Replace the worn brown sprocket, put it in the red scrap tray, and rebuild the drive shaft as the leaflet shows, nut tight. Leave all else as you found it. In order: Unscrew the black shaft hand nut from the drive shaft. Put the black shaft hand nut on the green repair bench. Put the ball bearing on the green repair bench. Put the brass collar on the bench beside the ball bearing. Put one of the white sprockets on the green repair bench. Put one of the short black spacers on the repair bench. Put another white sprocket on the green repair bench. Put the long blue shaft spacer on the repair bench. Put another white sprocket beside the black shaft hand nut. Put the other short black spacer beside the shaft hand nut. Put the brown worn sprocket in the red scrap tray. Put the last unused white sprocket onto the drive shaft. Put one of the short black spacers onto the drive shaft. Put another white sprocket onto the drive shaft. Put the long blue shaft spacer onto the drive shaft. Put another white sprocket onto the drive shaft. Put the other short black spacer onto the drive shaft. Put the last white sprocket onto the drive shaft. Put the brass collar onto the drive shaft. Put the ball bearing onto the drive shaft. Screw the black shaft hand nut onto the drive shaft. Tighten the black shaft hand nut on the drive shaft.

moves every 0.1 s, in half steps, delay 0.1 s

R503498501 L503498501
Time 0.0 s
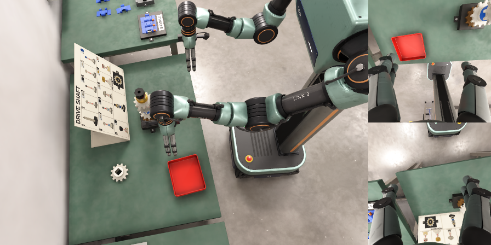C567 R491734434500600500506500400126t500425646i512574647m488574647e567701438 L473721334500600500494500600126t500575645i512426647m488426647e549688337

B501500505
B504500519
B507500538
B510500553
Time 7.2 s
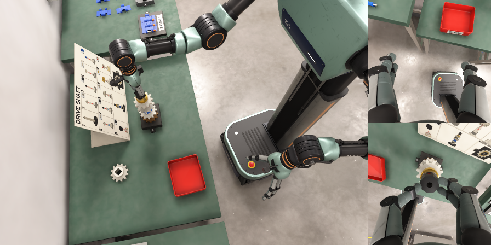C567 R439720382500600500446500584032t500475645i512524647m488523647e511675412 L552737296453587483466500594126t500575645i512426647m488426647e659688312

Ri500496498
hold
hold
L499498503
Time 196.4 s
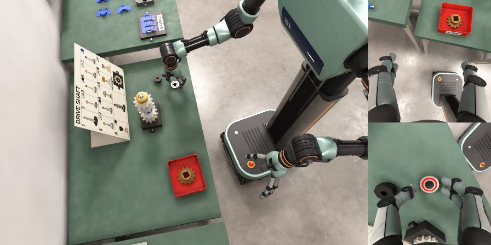C567 R469781428501600500590499456040t500471646i512529647m488529647e543702447 L551737298453587484467500595126t500575645i512426647m488426647e658688312

R501512502t500500499i500498500m500497500
R503510501t500502499i500498499m500497499
Rt500508499i500494499m500494499
Rt500510498i500494499m500493498
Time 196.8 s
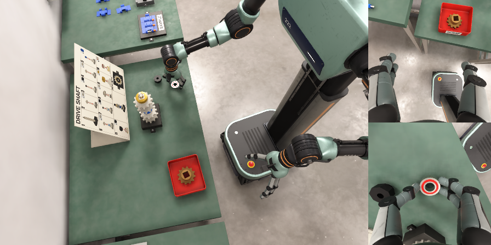C567 R469783428500600500590500457036t500473645i512525646m488526647e542702446 L551737297453587484467500595126t500575645i512426647m488426647e658688312

Rt500510498i500493499m500492498
Rt500510497m500491498
hold
R503496501t500508499i500495499m500494499
R503482501
R500462500
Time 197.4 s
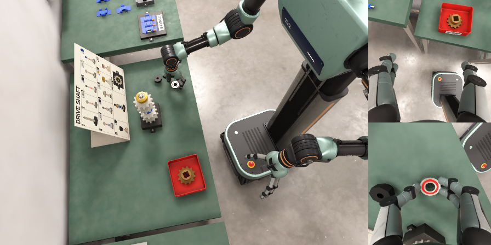C567 R469783428500600501590500457035t500474646i512525647m488526647e542702446 L551737297453587484467500595126t500575645i512426647m488426647e658688312

R495436496498500501500
R492416488
R483406473t500508497m500492498
R473408458t500509497i500493498
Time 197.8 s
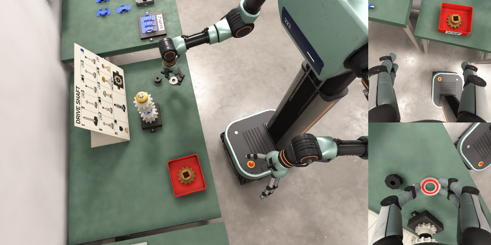C567 R467769426500600500590500457035t500474646i512525647m488526647e544702448 L551737298453587484467500595126t500575645i512426647m488426647e658688312

R466408448500498500500t500510497m500491498
R464412445
R466414443500498500500
R466414443
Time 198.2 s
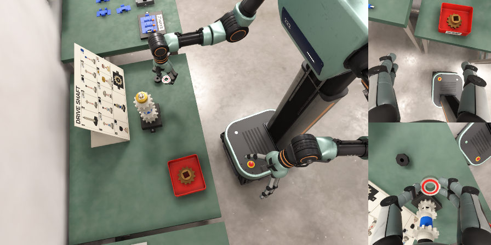C567 R460751415499600500590500457034t500474646i512525647m488526647e537700441 L551737297453587484467500595126t500575645i512426647m488426647e658688312

R465414446500498500500
R464412445
R464414445499496498500
R464416445
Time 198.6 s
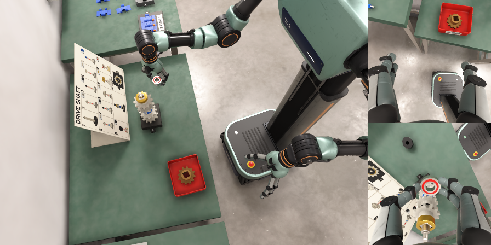C567 R453733403500600500591500458034t500474646i512525647m488526647e528694430 L551737298453587484467500595126t500575645i512426647m488426647e658688312

R462424441500498500500
R459436436
R460458438500498500500
R466482443
